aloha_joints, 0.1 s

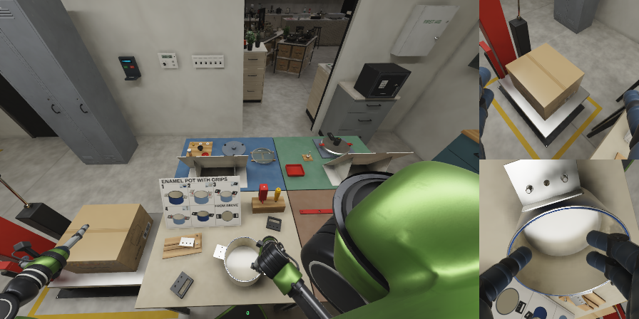R joints -9 -45 136 -29 -67 -106, 254 -222 1037, 13 18 -97, -58 81 7, 54, tips 0 -36 145, 12 35 146, -12 35 146. L joints 31 -1 129 53 -84 68, 561 366 1265, 82 22 -53, 25 -97 0, 126, tips 0 75 145, 12 -74 147, -12 -74 147. Torso joints 839. Base. Camera 101 -40 1848, 61 -35 -71, -50 -87 0
[0.535, -0.022, 2.247, 0.929, -1.461, 1.182, 1.00, 0.000, 0.075, 0.145, 0.012, -0.074, 0.147, -0.012, -0.074, 0.147, -0.151, -0.787, 2.379, -0.511, -1.168, -1.852, 0.43, 0.000, -0.036, 0.145, 0.012, 0.035, 0.146, -0.012, 0.035, 0.146, 0.839, 0.000, 0.000, 0.000]

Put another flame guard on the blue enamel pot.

[0.535, -0.022, 2.247, 0.929, -1.461, 1.182, 1.00, 0.000, 0.075, 0.145, 0.012, -0.074, 0.147, -0.012, -0.074, 0.147, -0.229, -0.711, 2.353, -0.495, -1.218, -1.531, 0.26, 0.000, -0.024, 0.145, 0.012, 0.023, 0.146, -0.012, 0.023, 0.146, 0.839, 0.000, 0.000, -0.001]
